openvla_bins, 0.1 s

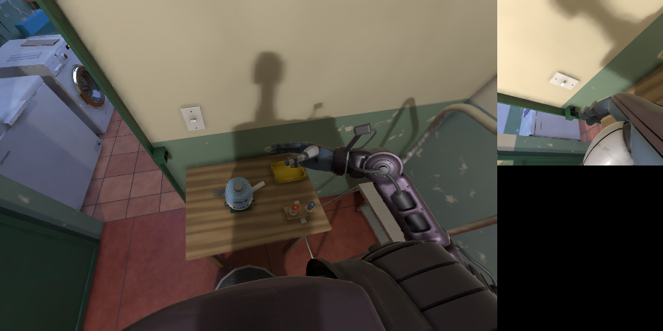R 77 -25 430, -98 14 -11, -16 -38 91, 81, tips 13 -11 103, 20 89 104, 5 90 105, -9 33 56, -18 33 50. Base. Head -13 56. Camera 798, 0 -57 -82

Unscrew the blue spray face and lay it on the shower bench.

118 125 126 101 115 134 255 128 128 128 128 128 128 128 128 128 128 128 128 128 128 128 128 128 128 128 128
